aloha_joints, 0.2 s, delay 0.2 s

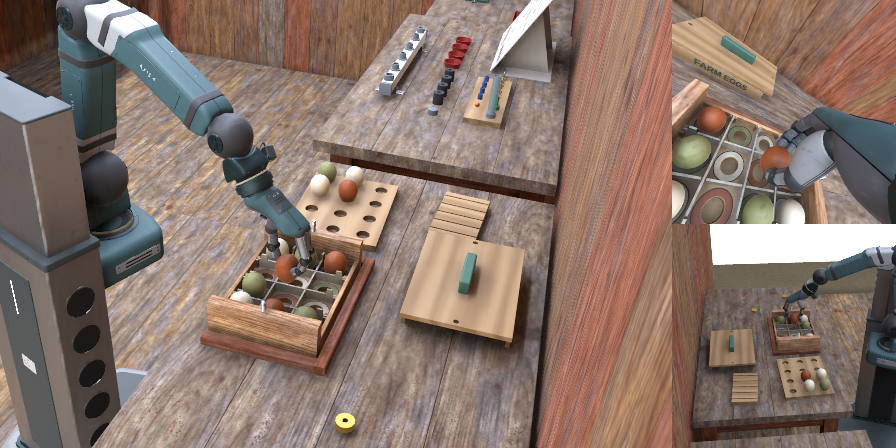R joints 87 -2 120 26 3, 104 -468 103, 4 1 -100, 1 -100 -1, 34, tips 15 22 124, 21 71 126, 4 71 125. Torso joints 469. Base. Camera -700 -1158 858, 68 50 -54, 62 -78 6
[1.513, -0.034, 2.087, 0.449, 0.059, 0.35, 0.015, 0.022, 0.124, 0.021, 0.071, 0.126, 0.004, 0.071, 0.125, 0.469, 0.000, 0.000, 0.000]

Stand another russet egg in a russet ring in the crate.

[1.532, 0.012, 2.146, 0.334, 0.049, 0.20, 0.016, 0.035, 0.121, 0.020, 0.062, 0.124, 0.004, 0.068, 0.124, 0.469, 0.000, 0.000, 0.000]
